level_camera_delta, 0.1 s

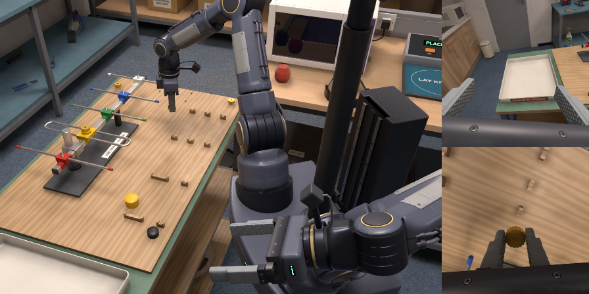R -159 822 1261, 0 100 0, 14 0 -99, 27. L 18 551 435, -93 31 18, 27 27 93, 110. Base. Camera 972, 1 62 78, 100 -1 0

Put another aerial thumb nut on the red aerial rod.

R457485466500485500474 L500500500 B500500500
